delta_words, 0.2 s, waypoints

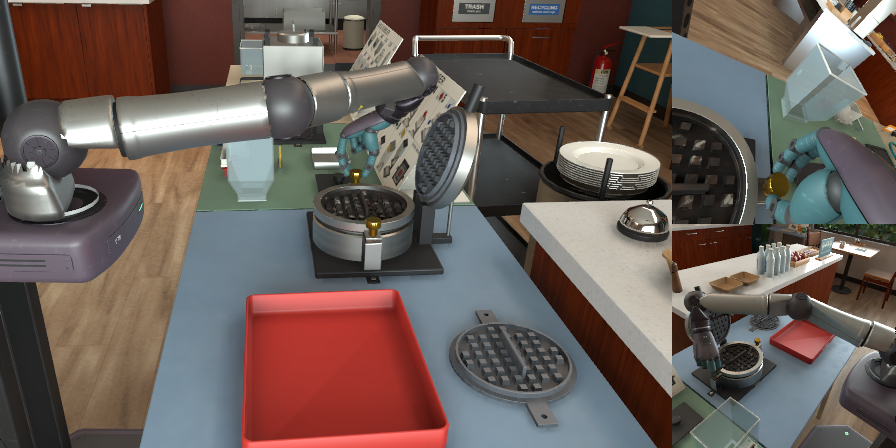R 56 468 1229, 0 100 1, -92 0 38, 22, tips 17 29 124, 25 67 126, 6 65 125, -10 43 56, -22 42 51. Base. Camera 581, 1 44 90, 100 -2 0

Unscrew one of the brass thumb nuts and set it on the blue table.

R near 2 tipnear 1 cw 19 tipleft 1 open 8t500495500i500503500m500504500r500500500l500500500 B500500500
